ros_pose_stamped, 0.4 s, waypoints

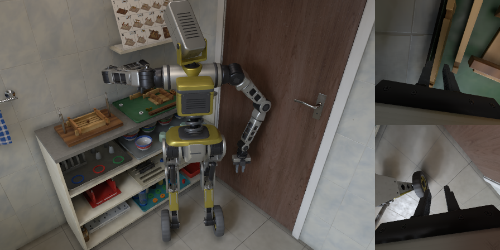R 80 -330 466, 0 0 -100, 0 -100 0, 30. L 520 301 874, 24 19 -95, -75 -59 -31, 25. Base. Camera -1273 161 1743, 83 -9 -55, -11 -99 0
right_pose: {position: {x: 0.0804, y: -0.3305, z: 0.4658}, orientation: {x: 1.000, y: 0.000, z: 0.001, w: 0.000}}
right_gripper: {position: 0.0301}
left_pose: {position: {x: 0.5202, y: 0.3007, z: 0.8736}, orientation: {x: -0.889, y: 0.432, z: -0.066, w: 0.139}}
left_gripper: {position: 0.0250}
base: {forward: 0.0000, left: 0.0000, turn_left: 0.000}

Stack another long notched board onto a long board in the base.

right_pose: {position: {x: 0.0803, y: -0.3305, z: 0.4658}, orientation: {x: 1.000, y: 0.000, z: 0.001, w: 0.000}}
left_pose: {position: {x: 0.5255, y: 0.3044, z: 0.8521}, orientation: {x: -0.890, y: 0.429, z: -0.067, w: 0.141}}
